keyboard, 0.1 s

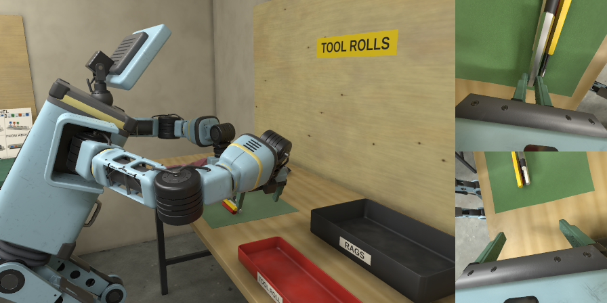R 79 398 1007, -17 88 44, 92 -1 39, 110. L -25 456 1289, -1 100 -1, -93 -1 -37, 17. Base. Camera 501, -1 24 97, 100 2 0

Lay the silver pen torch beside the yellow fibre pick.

L> f3 x17
